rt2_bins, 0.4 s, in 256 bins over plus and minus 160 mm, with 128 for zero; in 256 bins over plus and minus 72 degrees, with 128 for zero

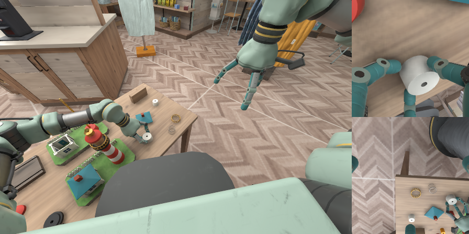R 382 -281 1082, 0 0 -100, -23 97 0, 142, tips 0 -82 147, 71 41 147, -71 41 147. L 436 110 762, -7 -38 -92, 76 -62 20, 45, tips 0 34 147, 20 -12 147, -29 -18 146. Base. Camera 99 -13 1339, 61 -10 -79, -17 -99 0

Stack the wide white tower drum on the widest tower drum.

0 128 128 128 128 128 128 0 128 128 128 128 128 128 128 128 128 130 131 141 128 128 130 194 128 128 128 128 128 128 128 128 128 128 128 128
